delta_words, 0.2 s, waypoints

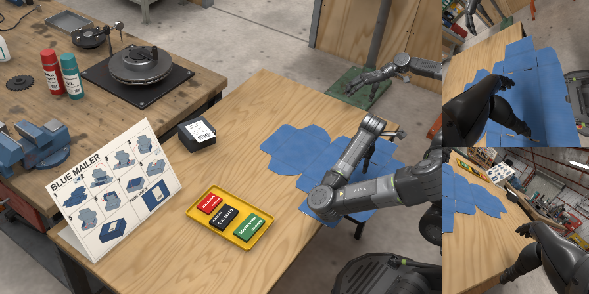R 610 1218 1651, -35 93 -9, -92 -36 -16, 96, tips 15 -12 123, 21 105 124, 4 106 125, -13 107 122, -28 104 102. L 526 1201 1223, -5 97 -25, -19 -26 -95, 96, tips 15 12 123, 21 -105 124, 4 -106 125, -13 -107 122, -28 -104 102. Base. Camera 2093, 0 68 74, 100 0 0

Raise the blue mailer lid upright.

R right 0 tipaway 0t500500500i500500500m500500500r500500500l500500500 L left 1 up 1 near 1 tipaway 0t500500500i500500500m500500500 B449476557
